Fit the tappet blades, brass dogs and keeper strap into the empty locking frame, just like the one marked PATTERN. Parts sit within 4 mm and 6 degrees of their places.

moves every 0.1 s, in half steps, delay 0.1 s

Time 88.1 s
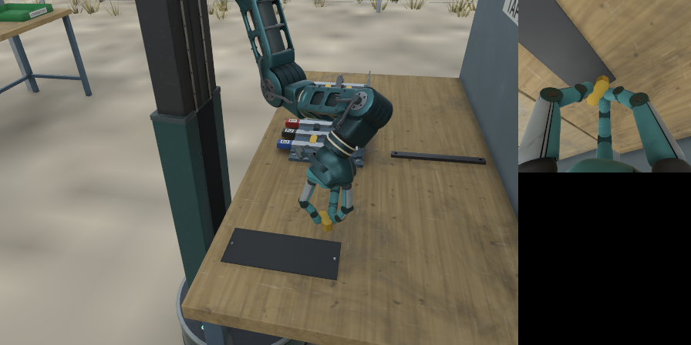C535 R532638414503600491598499520011t500472652i506503650m494503649e510588473

R509498638497448505500i485489489m517489487
R508498644499444504500i485489489m517489487
R504498647501440506500i485489489m517489487
R502500643503436508500i485489489m517489486
R501502637503432510500i485489489m517489486
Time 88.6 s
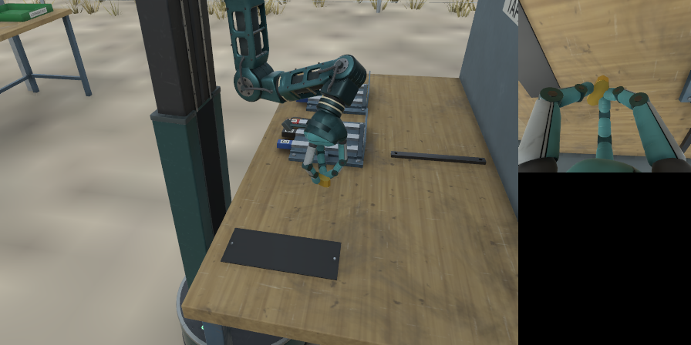C535 R533637453502600490574505567011t500472652i506503650m494503649e493597501

R502502627501428510500i485489489m517488486
R502500615501428508500i486489489m517488486
R505500606501426506500i486489490m517488486
R506502600501422506500i486489490m517488486
R507502596501422508500i486489490m517488486
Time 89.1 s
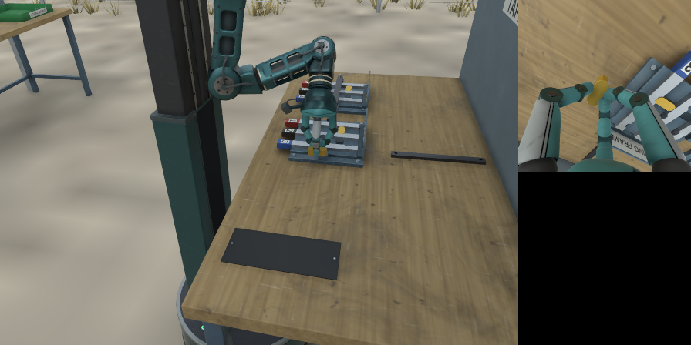C535 R533637485500599490514510598011t500472652i506503651m494503649e473595502

R509502594501422508500i486489490m517488486
R509500594501420508500i486489490m517488486
R509500596499418508500i486489490m517487486
R510500598499420510500i487489490m517487486
R510502602499422510500i487489490m517487485
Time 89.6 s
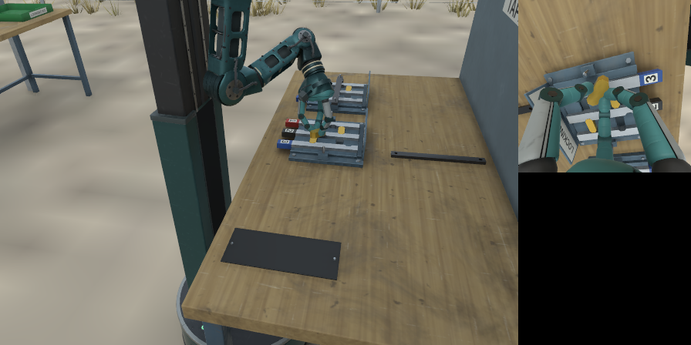C535 R535637510500599487441510580011t500472652i506503651m494503649e474594491

R508502604499422510500i487489490m517487485
R508512598499430510500i487489490m517487485
R508530584501444508500i487489490m517487485
R507536562503462506500i487489491m517487485
R503530536503480504500i487489491m517487485
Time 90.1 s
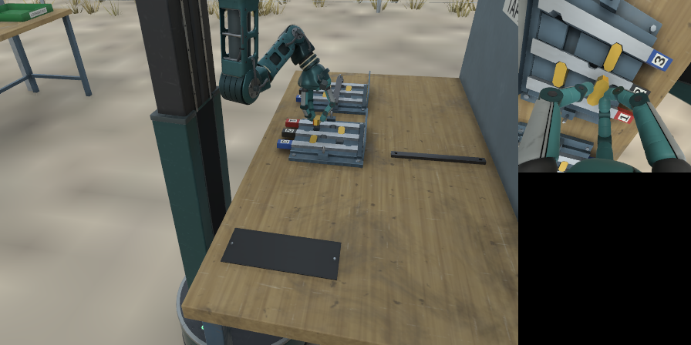C535 R536641534500599484405505530011t500472652i506503651m494503649e483596494

R502518516502492502500i488489491m517486485
R501508506i488489491m517486485
Ri488488491m517486485
Ri488488491m517486485
Ri488488491m517486485
Ri488488491m517486485
Ri488488491m517486484
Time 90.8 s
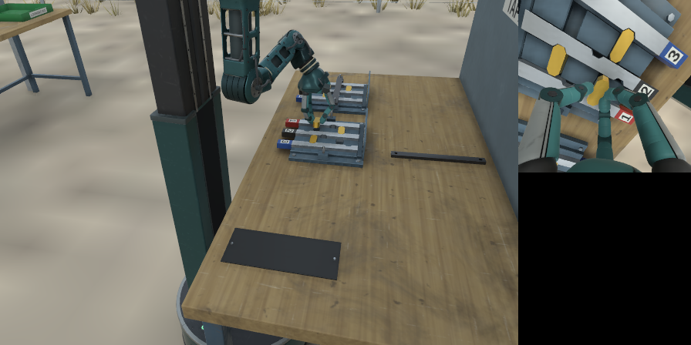C535 R537645538499599485403503524011t500472652i506503651m494503649e484596495

Ri488489491m517486484
Ri489489491m517485484
R500502502498500500500i489489491m517485484
R498506502496500499500i489489491m517485484
R498506502i489489492m517485484
R500506500i489489492m517485484
R500506502i490489492m517485484
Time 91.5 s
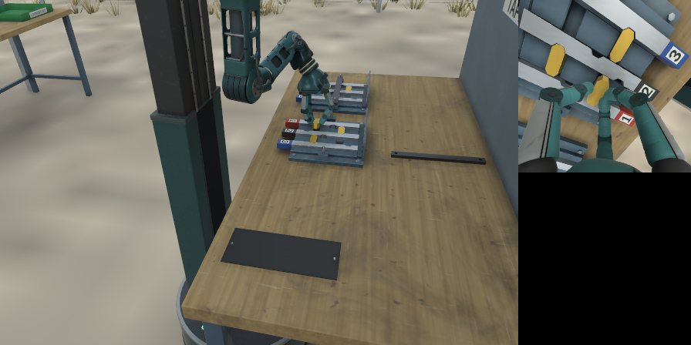C535 R536646538500599484403504524011t500472652i506503651m494503649e485596496

R501504504i490489492m517485484
R501502504504500499500i490489492m517485484
R500504502512500498500i490489493m518485484
R500504498516498496500i490489493m517485484
R500506498516498496500t500520492i480489485m517490488
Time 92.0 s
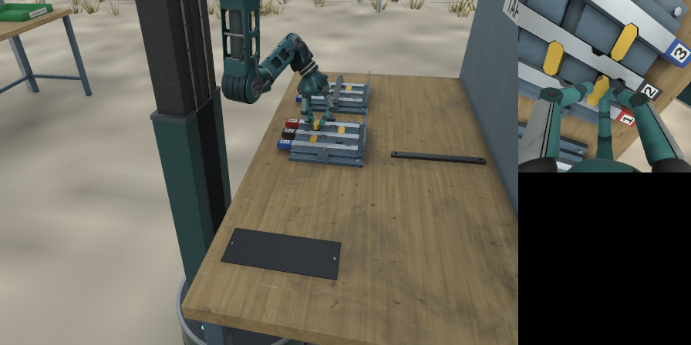C535 R536648539500599487403503525011t500472652i506503651m494503649e484596494

R500508498512500496500
R500508498510502497500
R500508500508500499500
R500508498
R500506498m517490487
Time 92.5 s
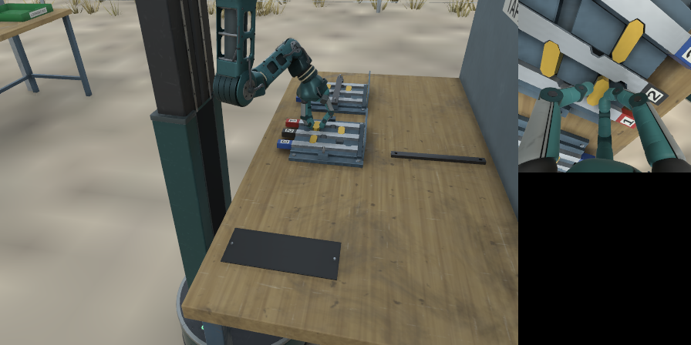C535 R536650538503600498403504525011t500472652i506503651m494503649e480595489

R500502500500500498500
R500500500
hold
hold
Rt500510496i490494493m509495494
Rt500501500i499500500m501500500
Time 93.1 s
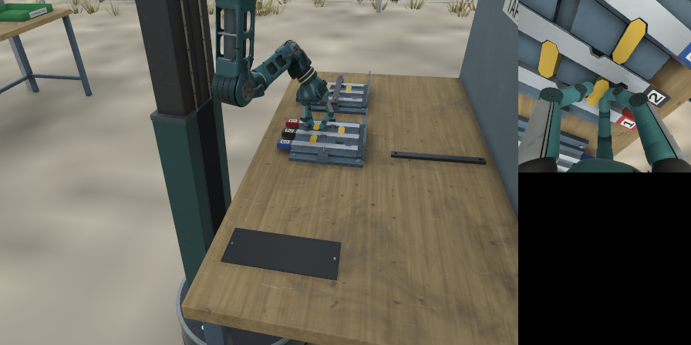C535 R536651538504600499403504525011t500472652i506503651m494503649e480595488

Rt500499500i501500500m499500500
Rt500499500i501501500m499501500
Rt500499499m499501499
Ri501500499
R500494500
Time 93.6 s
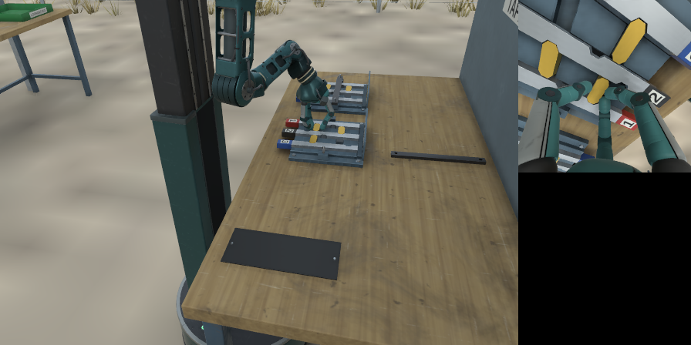C535 R536651538504600499403504525016t500469652i508504651m492505650e480595489

R500482500
R500458500t500501500i502501500m498501501
R500430500t500502500i508505501m491505502
R500428500t500503501i511506502m490506503
R500448500t500504500
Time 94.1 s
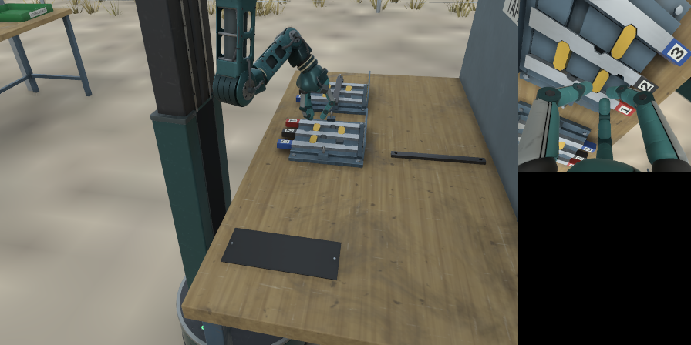C535 R536639538504600499403504525022t500471652i512507651m487507651e480595489

R502472500t500504500m495503501
Rt500504500
Rt500504500
hold
Rt500501500
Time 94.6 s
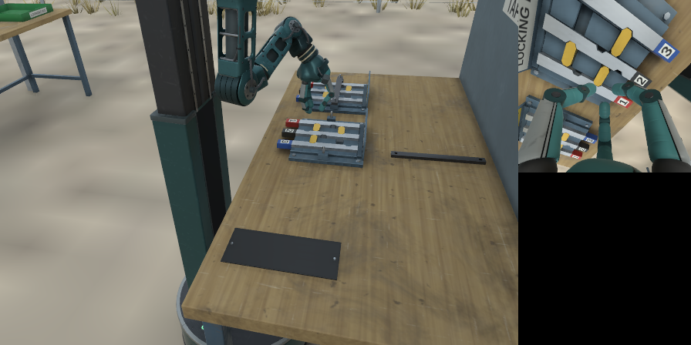C535 R537634538504600499403504525028t500477652i519511653m480511652e481595491

Rt500497501i503502501m497502501
Rt500482505i516509504m485509505
Rt500465505i535520504m466520505
Rt500449500i545526500m457525500
Rt500458496i538522496m462522496
Rt500475495m477513495
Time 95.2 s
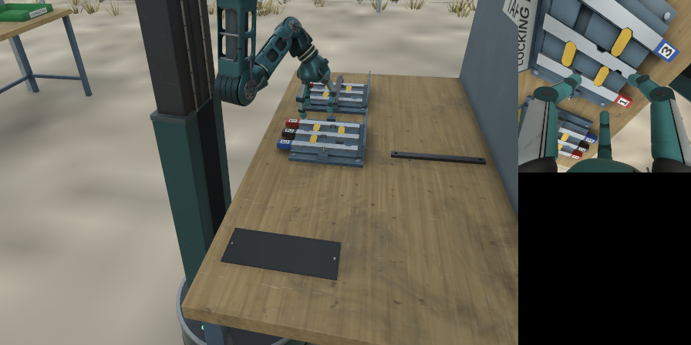C535 R537634538504600499403504525100t500441658i550529658m450529658e481595491

Rt500490497
hold
hold
hold
hold
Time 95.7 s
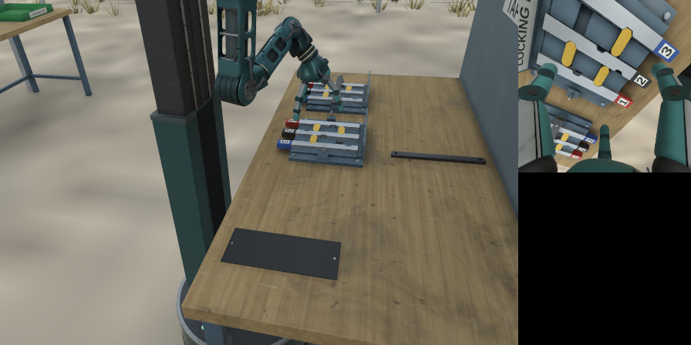C535 R537634538504600499403504525148t500416653i572542653m428542653e481595491

R502498498t500508500i496498500m504497500
R504496497t500512500i491495500m509495500
R508494497500502500500t500511499i491495499m509495499
R511494494t500508499i492495499m508495499
R521498489500504500500t500506500i491495499m509495499
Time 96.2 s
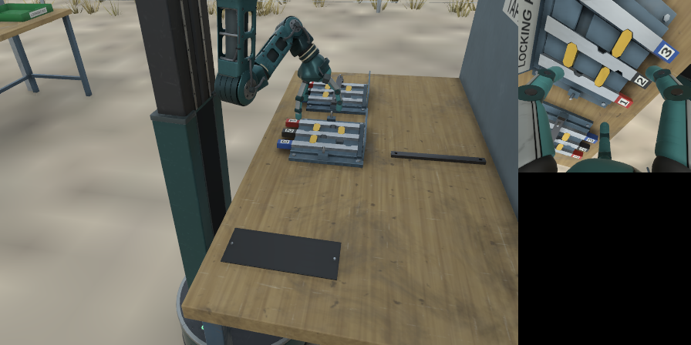C535 R537633537504600499403504525131t500427653i564537653m436537653e481595491

R530500484500506500500t500505500i490494500m510494500
R538500481502506500500t500505500i490494500m510494500
R541500478502506502500t500506500i489494500m511494500
R549500473500508500500t500507500i490494500m510494500
R556500470500510500500t500508500i490494500m510494500
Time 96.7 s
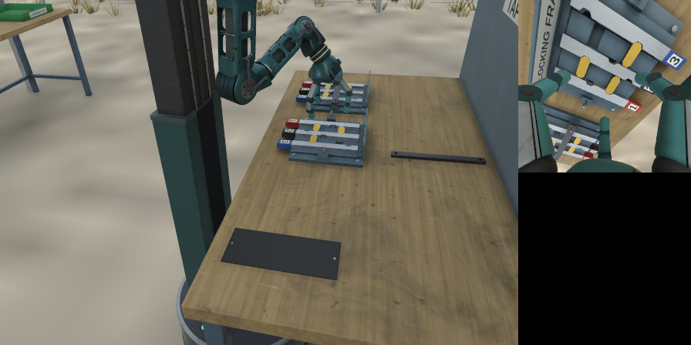C535 R546633533503600500405503530102t500436652i550529652m450529652e481596495

R558500470500510500500t500509500i490494496m510494496
R558500468498510500500t500509500i490494492m510494492
R560500467500510500500t500509500i490494488m510494488
R562500467500510500500t500510498i495497493m505497493
R560500467500510500500t500512492i496498493m504498493
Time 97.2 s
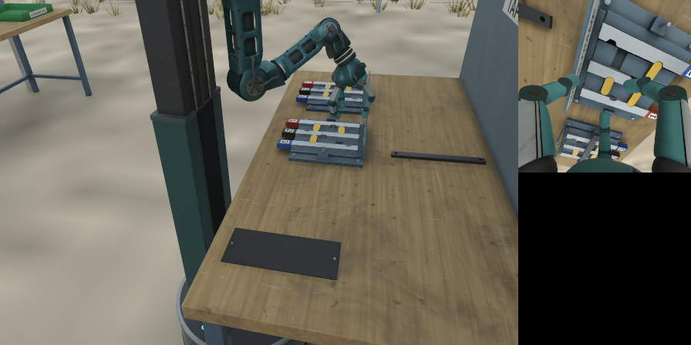C535 R562633524502600500408502539067t500450652i533519645m467519645e489597502

R560498469500510498500t500511489i497498495m503498495
R560500469500510498500t500511487
R560500467500510500500t500508497i495497498m505497498
R560500467500510500500t500498502i500500499m500500499
R560500467500512500500t500499499
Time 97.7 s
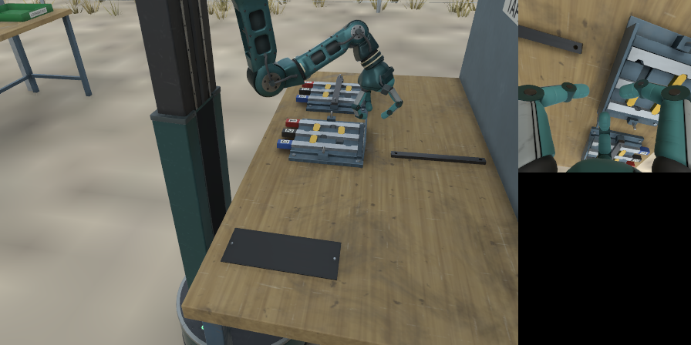C535 R579633515502600500412501548047t500468639i527516637m473516637e502596506

R562500467500512500500t500502497i498499498m502499498
R562502467500510500500t500506498i492496497m508496497
R560508467498510500500t500501499i501500501m499500501
R560514467498510500500t500499498
R558520470500510500500
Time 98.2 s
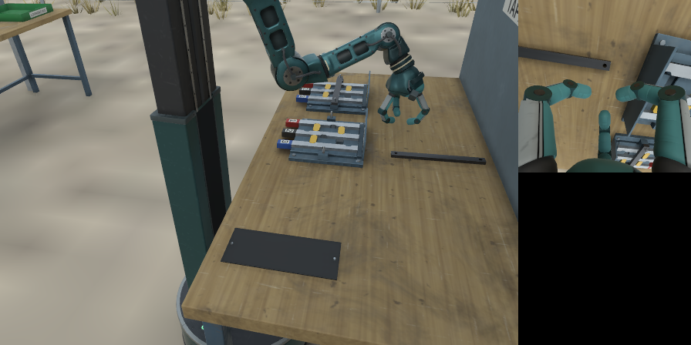C535 R596634506500600500417500556039t500470639i523513635m477513635e517592507

R558526470500510500500
R556534470500510498500
R553540472500510498500
R547542475500508500500
R539542478500506500500
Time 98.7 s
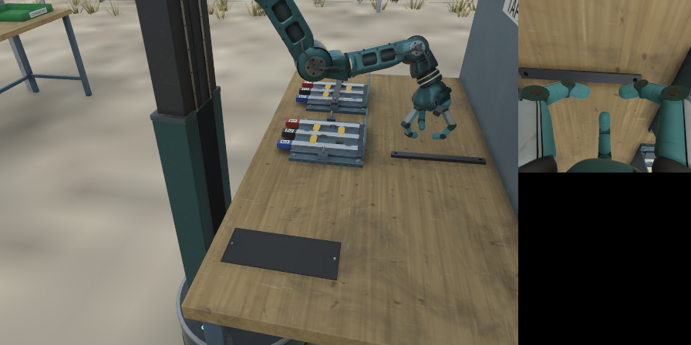C535 R611643498500600500423500564047t500468637i527516637m473516637e532585505

R534542481500506498500
R526540486500504498500
R519530491500504500500
R511520494
R507512495
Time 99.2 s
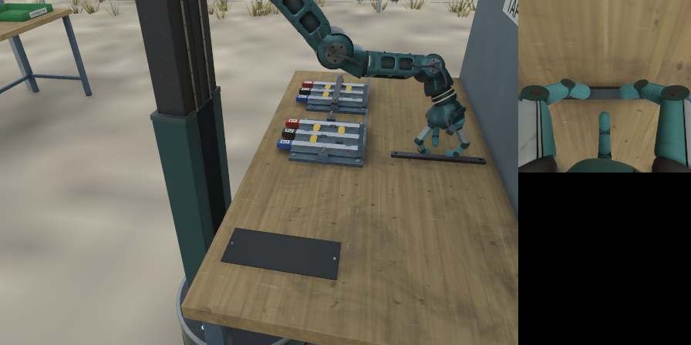C535 R620653494499600500426499568047t500468637i527516637m473516637e544577504

R503510495
hold
hold
hold
hold
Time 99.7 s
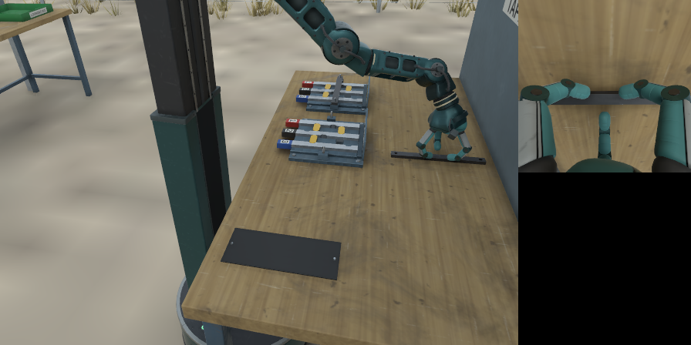C535 R621655493499600500427499568047t500468637i527516637m473516637e547575504

hold
R500506502500500498500
R500512502
R500518500
R502520500t500502500i498499500m502499500
R500518500i497498499m503498499
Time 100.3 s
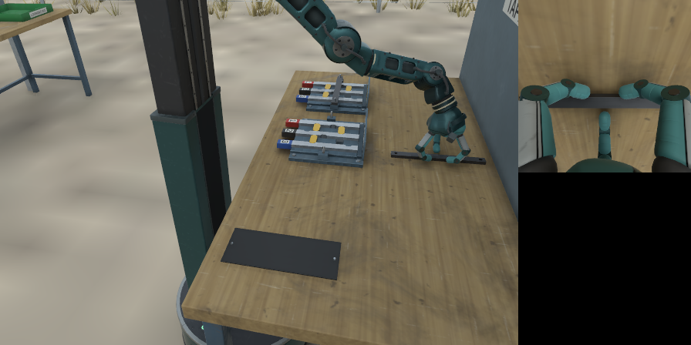C535 R621658493500600500427500568047t500468637i527516637m473516637e547574504

R500512500t500504498i493496497m507496497
Rt500502499i499499499m501499499
Rt500501501i501501501m499501501
hold
Rt500505501i496498501m504498501
Rt500510501i491495501m509495501
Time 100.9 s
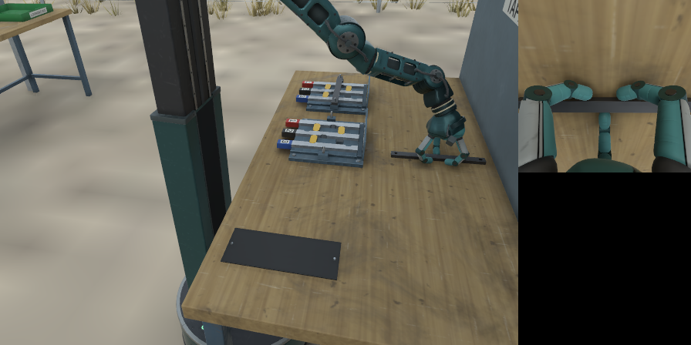C535 R621660493501600500427500568039t500472636i524514636m476514636e550572504

Rt500511500i490494500m510494500
Rt500500499i498499498m503499498
Rt500503495i493496493m510494492
Rt500508491i487492487m517490486
R498500498t500510493i485491488
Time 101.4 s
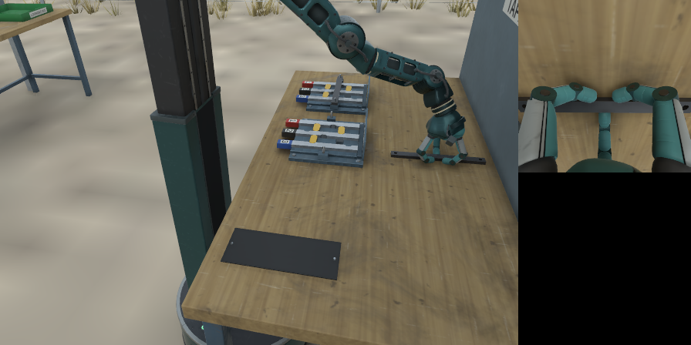C535 R621660493500600500427500568027t500479635i518510635m479512635e550572504

R498494498i486492489
R500484500t500506497i489494492m516491490
R502472500t500502498i493496494m514492491
R502468500t500503497i492495493m516491489
R500474500t500505496i490494492m518490488
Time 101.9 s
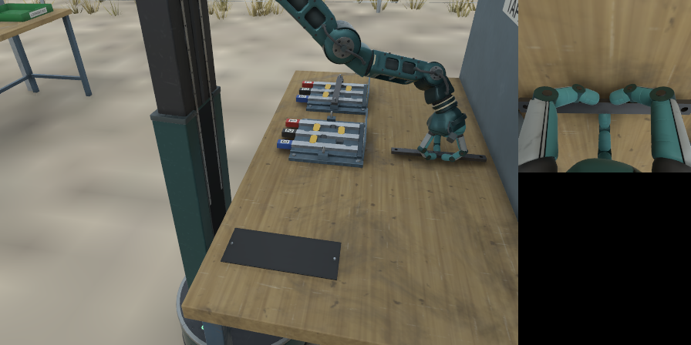C535 R621657493500600500427500568024t500482633i515509633m478513636e547574504

R500484500i489494491m519489487
hold
hold
hold
R498484502500504500500
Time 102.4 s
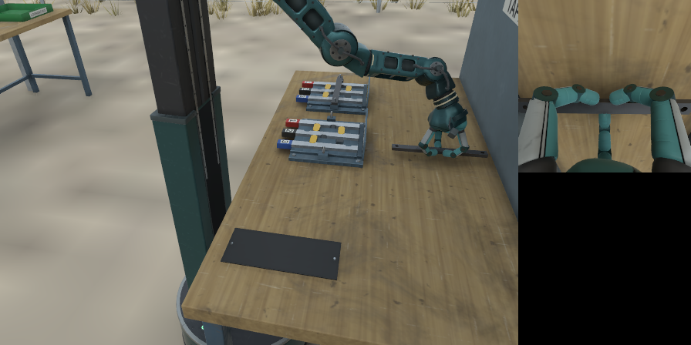C535 R621655493500600500427500568024t500482633i515509633m478513636e545576504

R494466503500510500500
R487436506500522500500
R479410509500536500500
R472398514500554500500
R464402517500566502500
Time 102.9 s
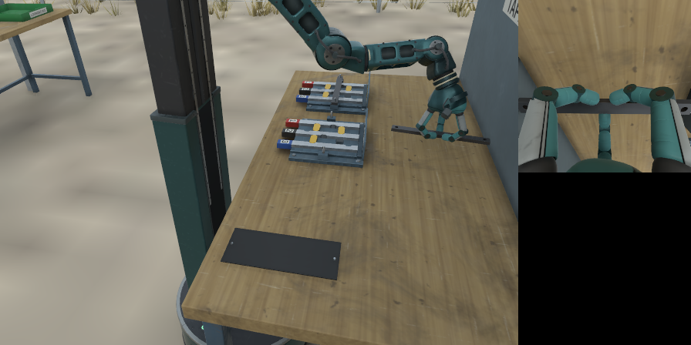C535 R618639494501600500443501582024t500483633i515509633m478513636e542579505

R462424517500572502500
R460452518500574502500
R460478518500574502500
R466490517500574498500
R496498513502564486500
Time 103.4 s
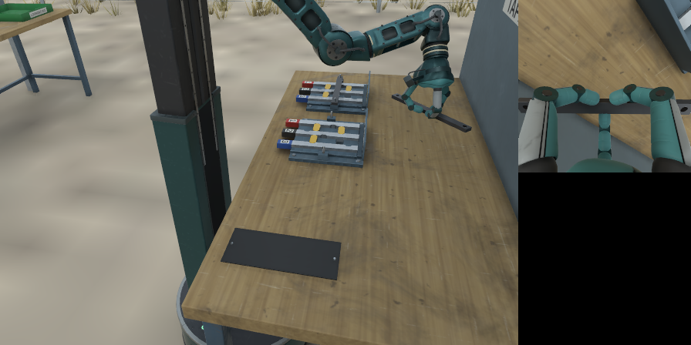C535 R608625499501600500508500600023t500483633i515508633m477513636e543577509

R527500508502554473500
R542500508507550467500
R542502512513552464500
R538500515521556463500
R535498517527562462500
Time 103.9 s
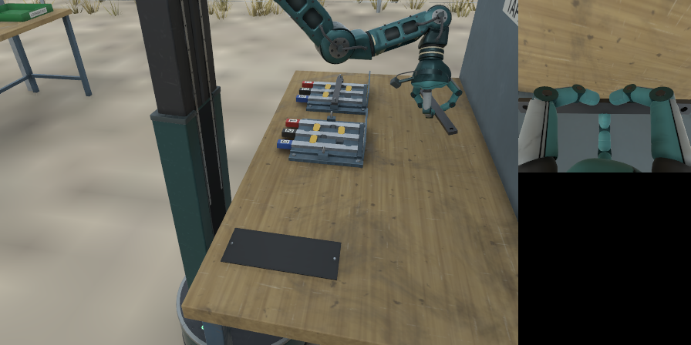C535 R616626503528596501555483582023t500483632i515508633m477513636e545576509

R527496520533568465500
R518496526540572470500
R508494529545574476500
R500492528546574483500
R490492528546570494500
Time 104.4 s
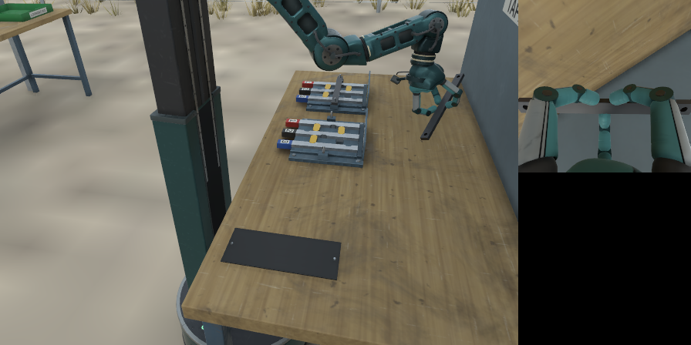C535 R623625510556583503581445520023t500483632i515508633m477513636e541580507

R478494529546566500500
R468494529546562508500
R459494528542560514500
R451492527541558519500
R445492526540554523500
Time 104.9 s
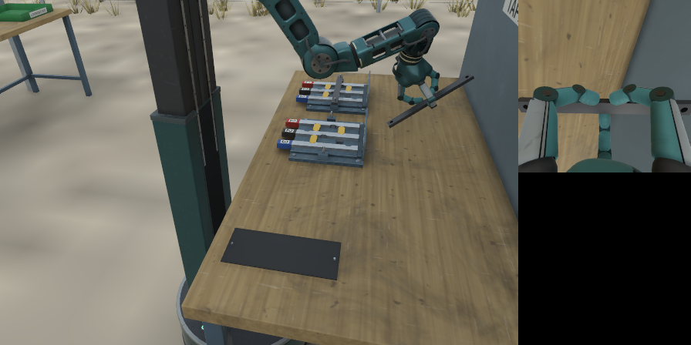C535 R615624518553585503573456448023t500483632i514508633m477513636e534584505

R435494523534552528500
R424494519530550530500
R409494513527552535500
R396496506521554537500
R387500500513554539500
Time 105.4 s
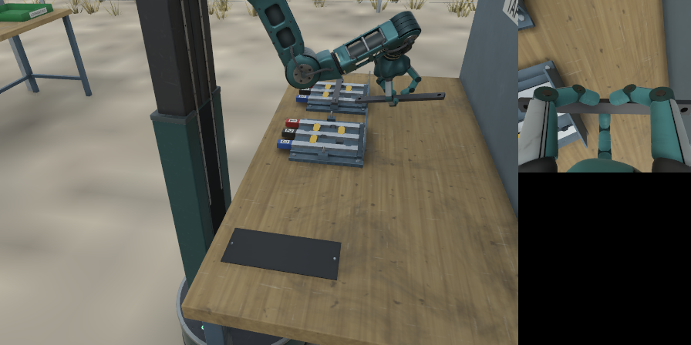C535 R594623523530595509543494410023t500483632i514508633m477513636e523590503

R384502492505552538500
R381506488495550535500
R385510490490550532500
R411514498493558523500
R436522507496568513500
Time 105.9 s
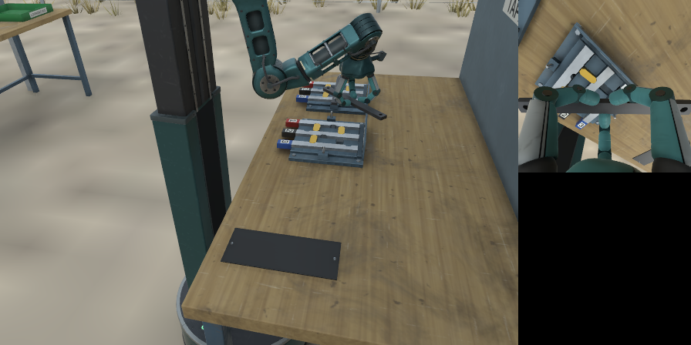C535 R562625521502600501494501400023t500483632i514508633m477513636e502596503

R453544513499570504500
R460564514498568502500
R467572513498558500500
R475568510498546498500
R487548506500528498500
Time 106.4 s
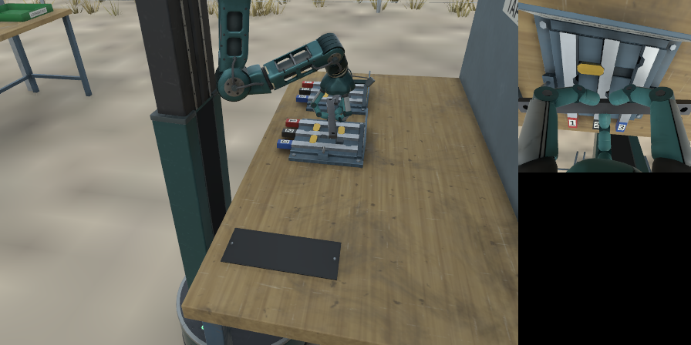C535 R550641524498600500438499421023t500483632i514508633m477513636e478596501

R494526503500512500500
R498508500500504500500
R500500500
hold
hold
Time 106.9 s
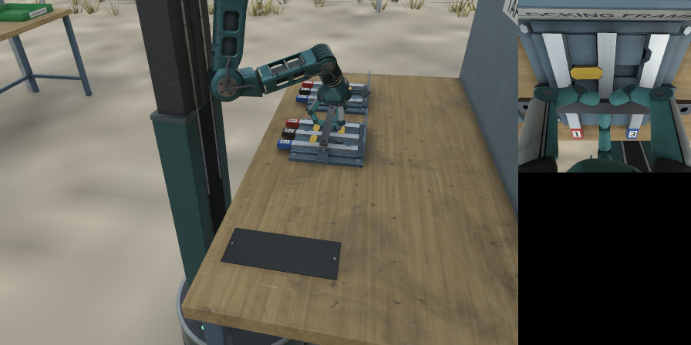C535 R549646525499600500431499428023t500483632i514508633m477513636e473595500

hold
R500496500502500502500
R500498498502498502500
hold
R500500500
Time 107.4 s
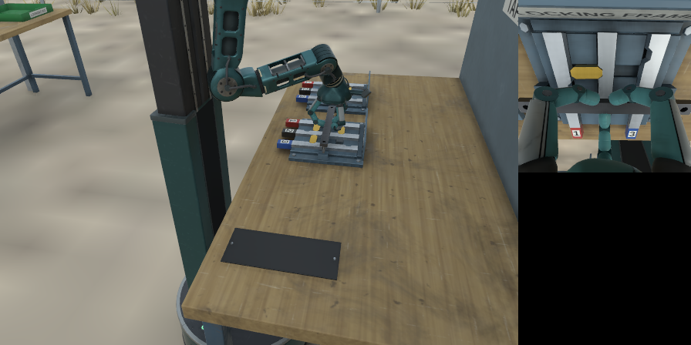C535 R549646525498600501432499427023t500483632i514508633m477513636e473595500

R500502500
R500504500
R500506500
R500508500
R500512498
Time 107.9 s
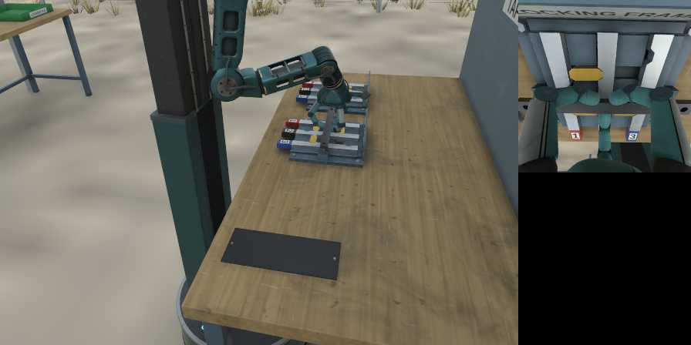C535 R549648525498600501432499427023t500483632i514508633m477513636e473595500

R498514498
R498514500
R500512500
R500508500
R500502500
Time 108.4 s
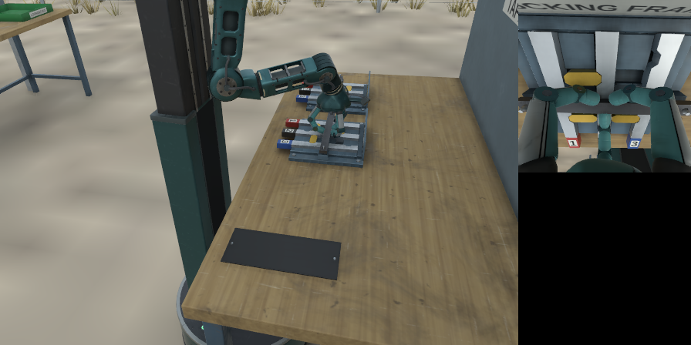C535 R549652525498600501432499427023t500483632i514508633m477513636e473595500

hold
hold
R500500500
R500502500
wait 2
R500502500t500503498i492495493m518490488
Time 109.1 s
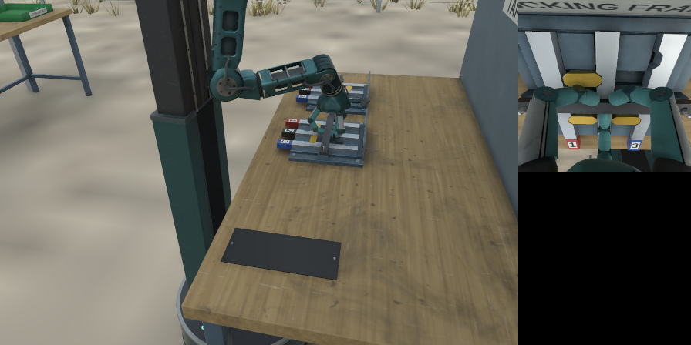C535 R549653525498600501432499427023t500483632i514508633m477513636e473595500

R500500500t500497501i499500498m510494494
R500496500t500490504i508505503m501500499
R500488500t500488505i511507504m497502501
R500470500t500489504i512507504
R500452500t500498501i504502502m499501500
R498442498t500496501i505503501m496502501
